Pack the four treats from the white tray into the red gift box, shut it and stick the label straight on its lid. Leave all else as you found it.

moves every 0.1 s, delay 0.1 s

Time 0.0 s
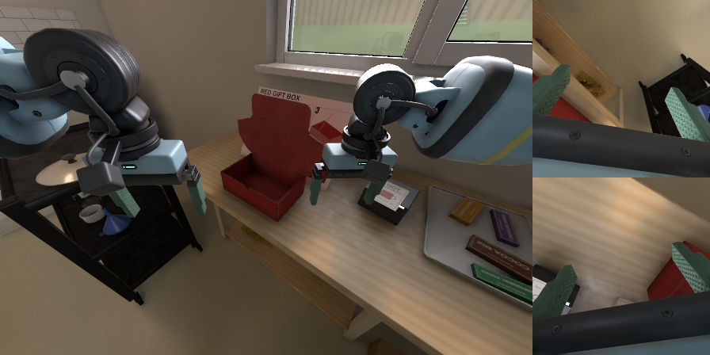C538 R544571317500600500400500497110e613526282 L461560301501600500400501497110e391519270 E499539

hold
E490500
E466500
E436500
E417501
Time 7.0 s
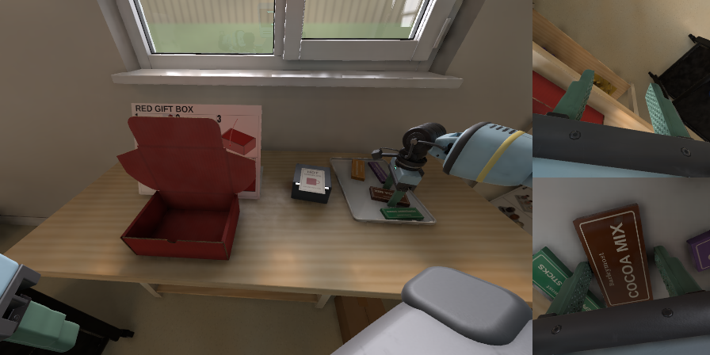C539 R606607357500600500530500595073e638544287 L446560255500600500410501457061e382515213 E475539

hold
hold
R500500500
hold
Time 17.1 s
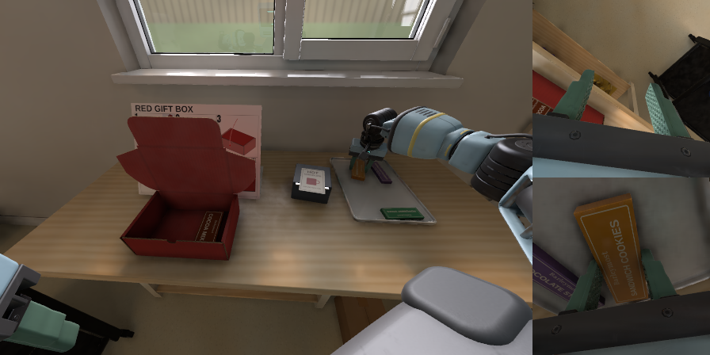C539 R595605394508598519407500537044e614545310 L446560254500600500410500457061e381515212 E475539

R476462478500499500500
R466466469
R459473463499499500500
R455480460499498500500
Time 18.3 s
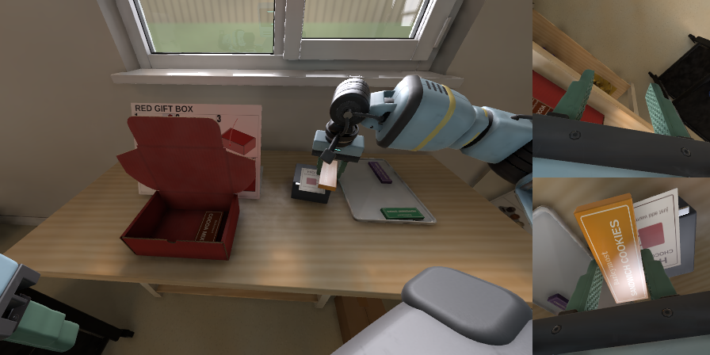C539 R546579350507598520405500531044e614535310 L446560255500600500410500457061e381515212 E475539

R449496461499497500500e463493518
R448495464499497501500e459492517
R447497466499497501500e452492516
R444497470500496500500e447491514
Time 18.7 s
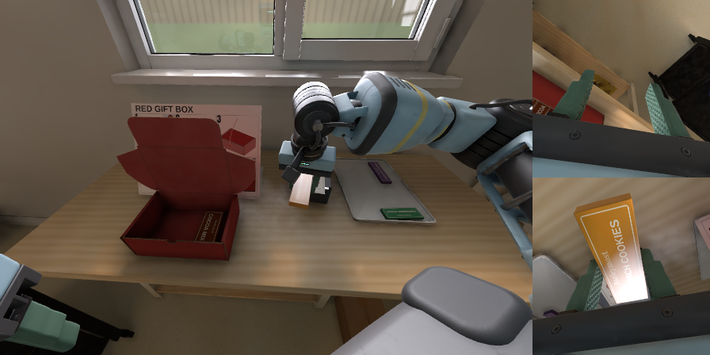C539 R524577333506598520404500527044e598531317 L446560255500600500410500457061e381515212 E475539

R442497474500496500500e442493511
R441498480500495501500e441493506
R439499486500494501500
R438500494500494501500
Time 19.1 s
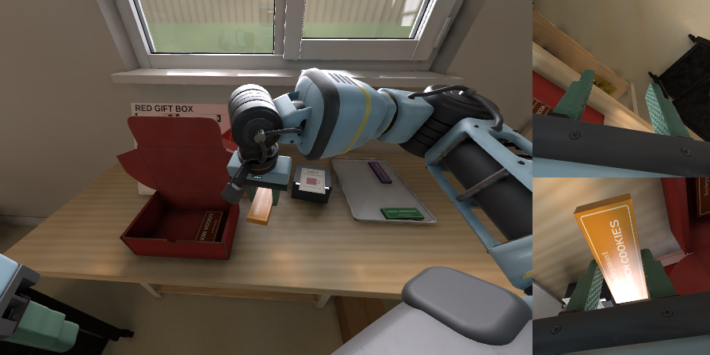C539 R499576321505598520402501521044e573528322 L446560254500600500410500457061e382515212 E475539

R437502501500494501500
R437503506500494501500
R438506509500494500500
R441510511501494500500
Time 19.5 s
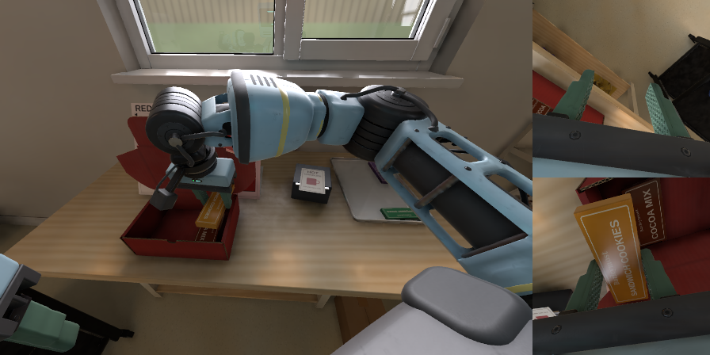C539 R472577320503598520401500513044e547528319 L446560255500600500410500457061e382515212 E475539

R447512511501495501500
R460511510501496501500
R474509508
R487505505
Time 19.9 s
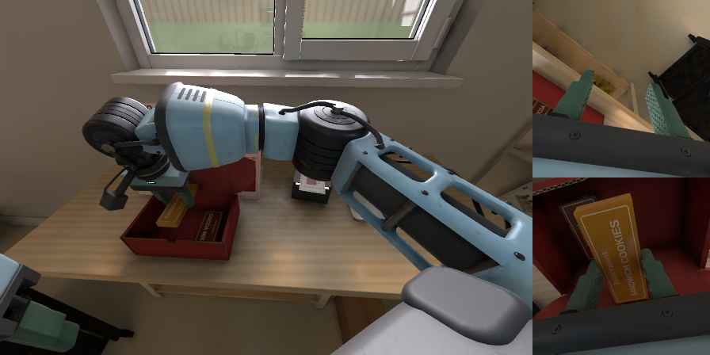C539 R449581323502598520400501506044e526532310 L446560255500600500410500457061e382515212 E475539

hold
hold
hold
hold
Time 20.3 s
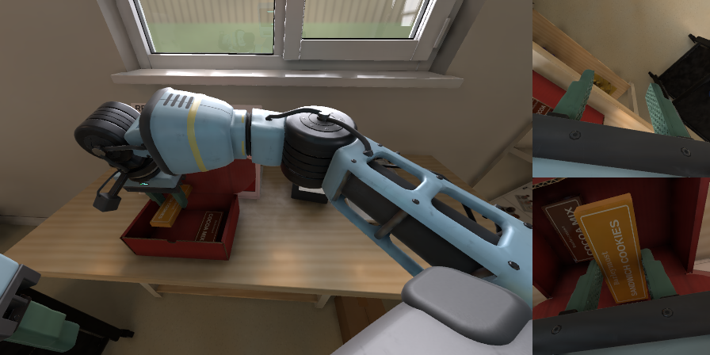C539 R446583324501598521400500505044e523532308 L446560255500600500410500457061e381515212 E475539

R500500500
R500505500
R500513500
R500524500
R500534500
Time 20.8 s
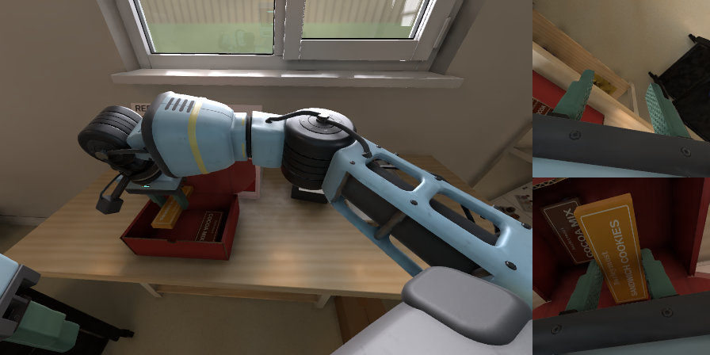C539 R446585324501598521400500505044e523534309 L446560255500600500410501457061e381515212 E475539

R500538500
R500537500
R500530500
R500521500
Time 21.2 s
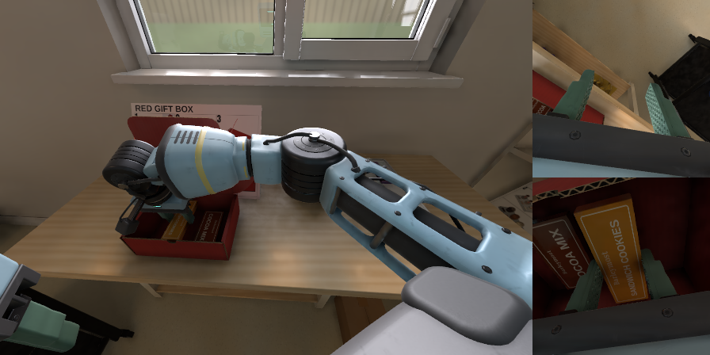C539 R446601324501598521400500505044e522542309 L446560255500600500410500457061e381515212 E475539

R500512500500500500512
R500505500
hold
hold
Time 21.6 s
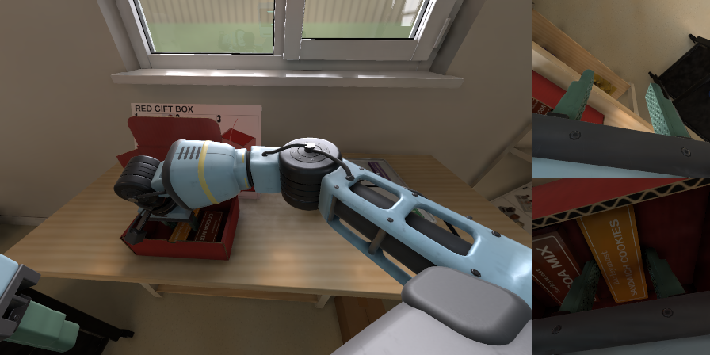C539 R446607324501598521400500505056e522545309 L446560255500600500410500457061e381515212 E475539

R499494500
R500483500
R501470500
R503457500
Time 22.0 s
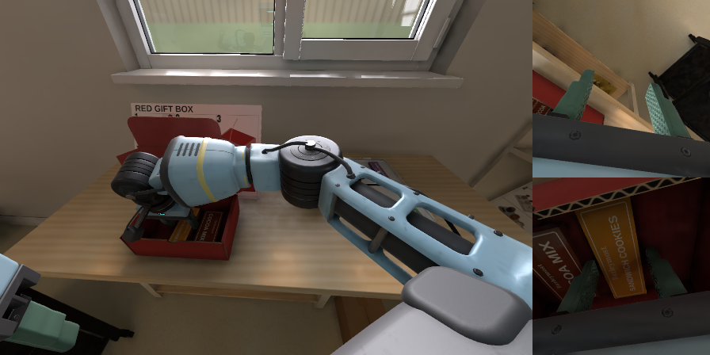C539 R446604324501598521400500505056e522544309 L446560255500600500410501457061e381515212 E475539

R514453501
R532457502
R548467504500500500500
R558478505
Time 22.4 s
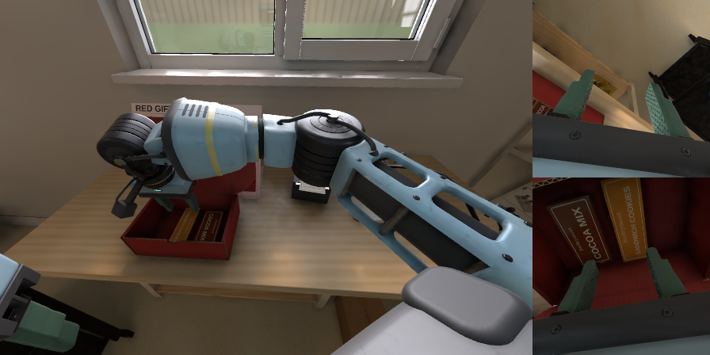C539 R453585325501598521400500505056e530533313 L446560255500600500410501457061e382515212 E475539

R562488505501500500500e560489519
R564494506
R564497508500500499500
R564498510500500499500
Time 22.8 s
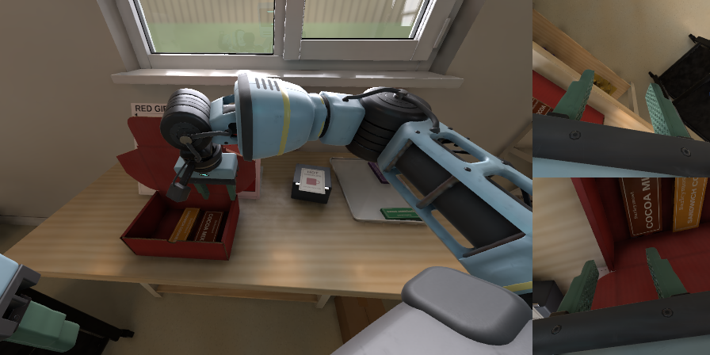C539 R478578327500597523400499504056e556529321 L446560255500600501410501457061e381515212 E475539

R564500512501500499500
R564501514501500499500
R563502517501500499500e561504489
R561503520502500499500e558505485
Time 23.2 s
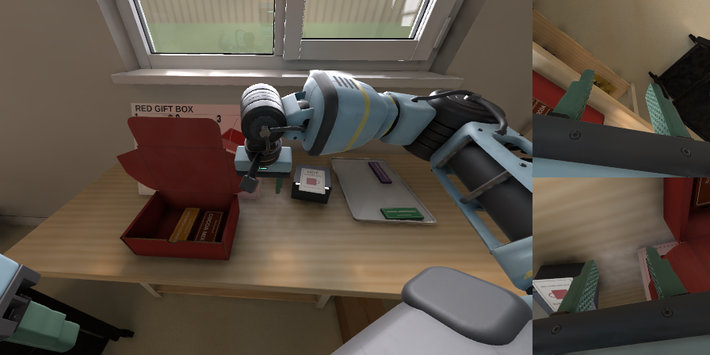C539 R506577333501597524400500504056e583530321 L446560255500600500410501457061e381515212 E475539

R560503523502500499497e555507481
R559502524502500499500e551507478
R559502526503500500500
R558502527503500500500
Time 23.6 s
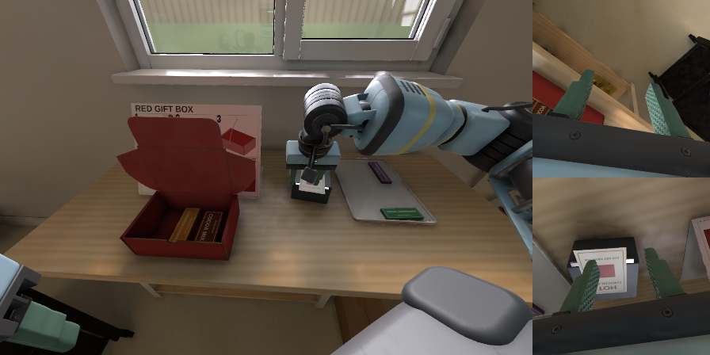C539 R532578343501596527400500504053e608533313 L446560254500600500410501457061e381515212 E475539

R559504527502500499500
R557504528503500499500
R557505528503500499500
R557505528503500500500
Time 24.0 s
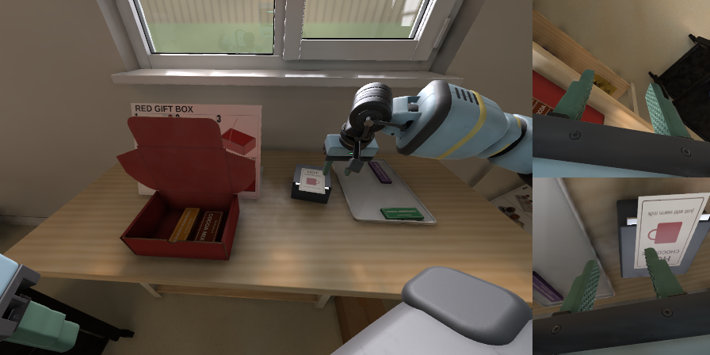C539 R557580355501595531400500503053e625538302 L446560255500600500410501457061e381515212 E475539

R558506529503500500500
R557507529503500499500
R556508529503500499500
R556510528503500499500
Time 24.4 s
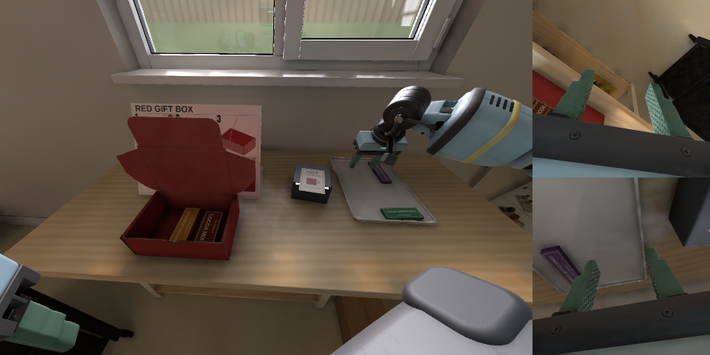C539 R582582368501594535400500503053e634541293 L446560255500600500410501457061e381515212 E475539

R554512527503499500500
R550514526503499500500
R541513522503500500500
R530509516
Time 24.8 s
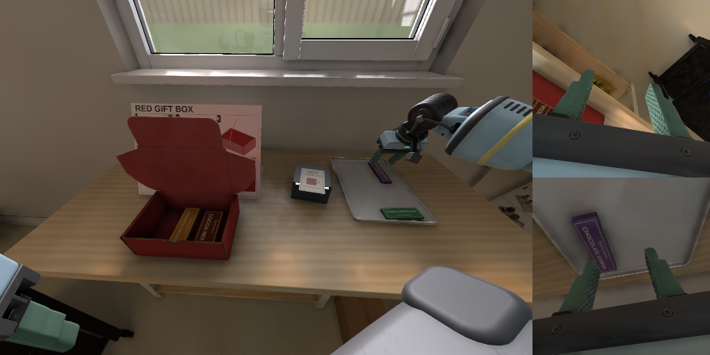C539 R606588381500592539400500502053e637542289 L446560255500600500410501457061e381515212 E475539

R517505509
R506502504
R500501501501500499500
hold
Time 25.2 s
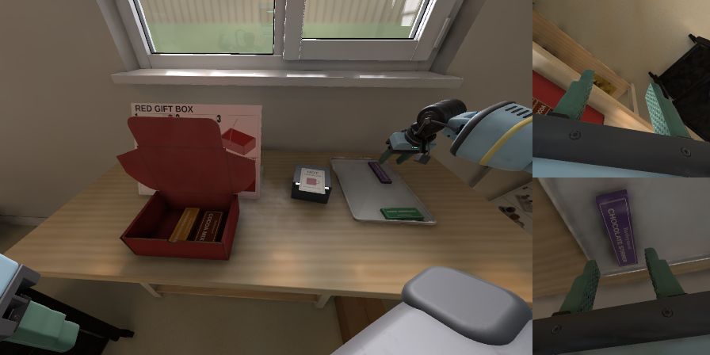C539 R615590385500592540400500502053e637543289 L446560255500600500410501457061e381515212 E475539

hold
R499509505500501500500
R499519511
R499526512500501500500
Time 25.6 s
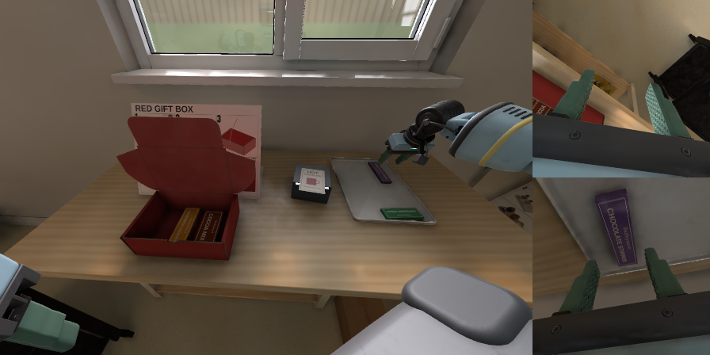C539 R614592386501591541400500503053e636543290 L446560255500600500410501457061e381515213 E475539

R500528510500502500500
R500525506
R500519502
R500511500
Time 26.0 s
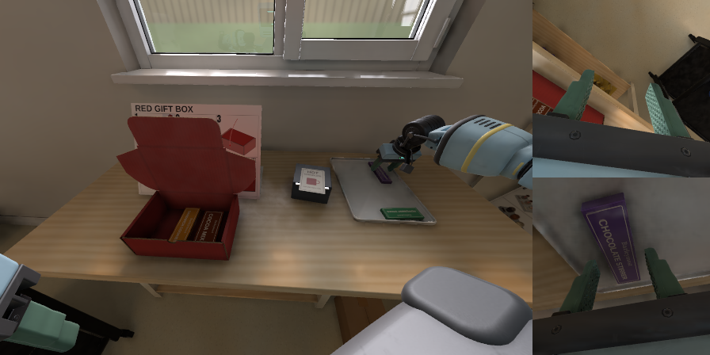C539 R614603390502591541400500505053e633545294 L446560255500600500410500457061e381515212 E475539

hold
R500500500
R500500500500500500471
hold
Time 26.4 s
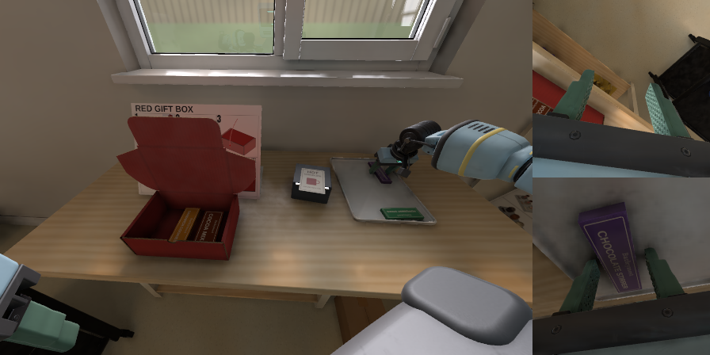C539 R614606391502591541400500505053e633546294 L446560255500600500410501457061e381515212 E475539

hold
hold
hold
hold
R499490500
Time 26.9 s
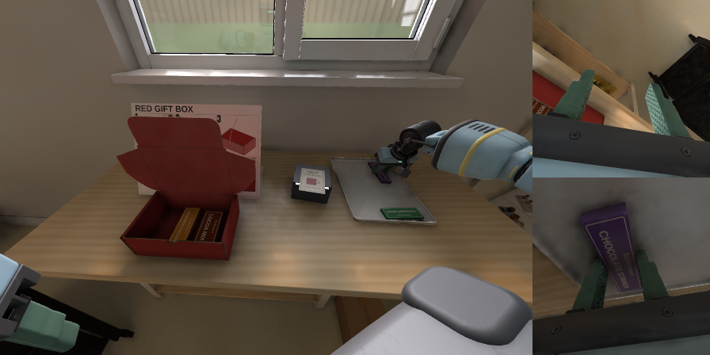C539 R614606391502591541400500505034e633546294 L446560255500600500410500457061e381515212 E475539

R497478498
R486467491
R474462482
R463466475
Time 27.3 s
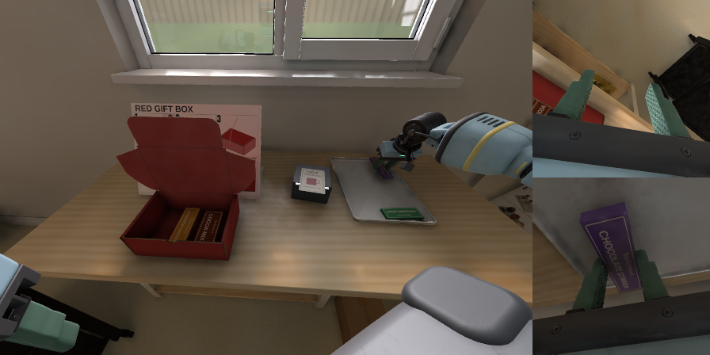C539 R611598389502591541400500505034e634544292 L446560255500600500410500457061e381515212 E475539

R456474470
R452480468
R451484467
R449488465
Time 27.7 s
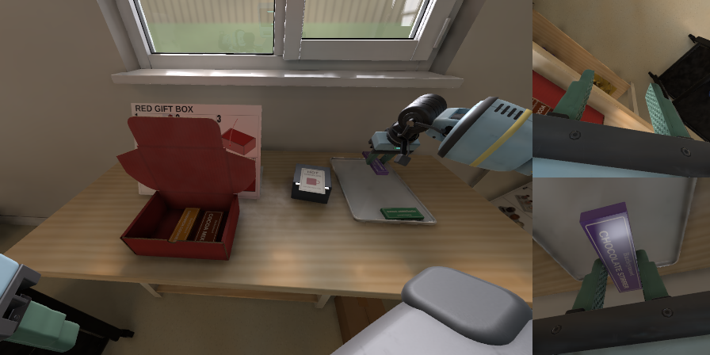C539 R594585376502591541400500505034e636543290 L446560255500600500410500457061e381515212 E475539

R448491465e493496510
R448493466e489495515
R448494466e485495518
R448495466e480496522
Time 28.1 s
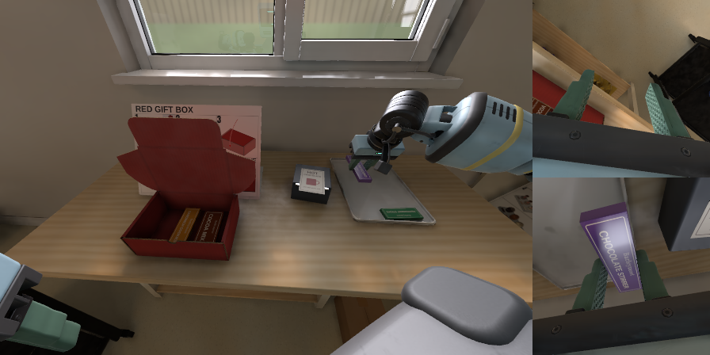C539 R572581361502591541400501505034e633542294 L446561255500600500410500457061e381515213 E475539

R447495466e476495525
R447495467e469494528
R447495467e466494529
R447497468e458494530
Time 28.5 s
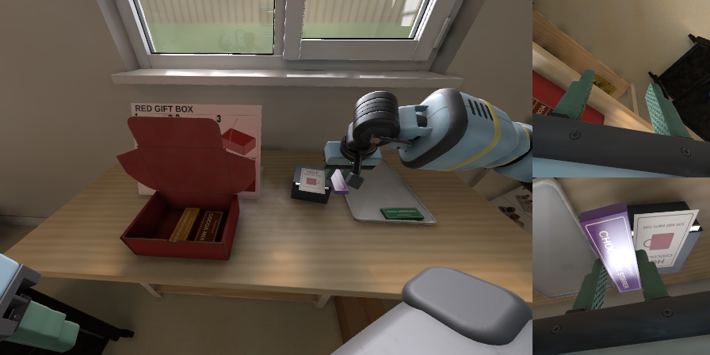C539 R550578346503591541400501505034e622539304 L446560255500600500410500457061e381515212 E475539

R447497469e453493529
R446496470500500501500e449491526
R445497471
R444499474e441486519
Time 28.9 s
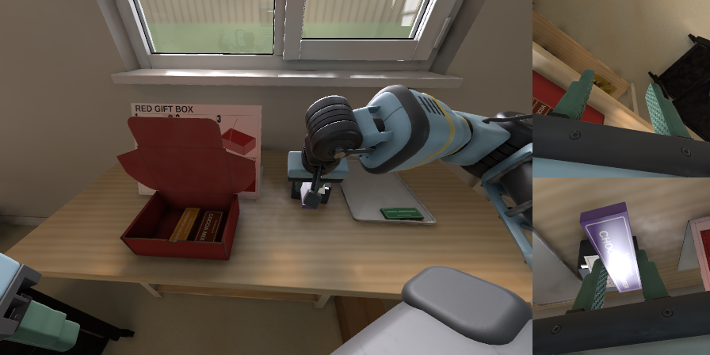C539 R527577332502591541400501505034e602537317 L446561255500600500410500457061e381516213 E475539

R442500477e438479512
R441498483e439476506
R440499489e439482501
R440503496e441494498
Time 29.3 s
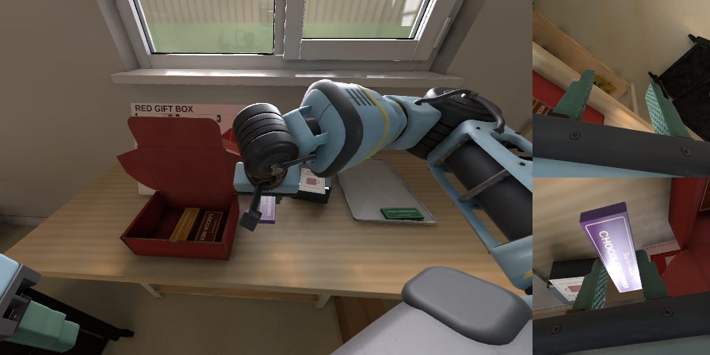C539 R502576321503591541400501505034e575528322 L446560255500600500410500457061e382515212 E475539

R439506502e444501495
R442510507
R448512509
R461511508500499501500
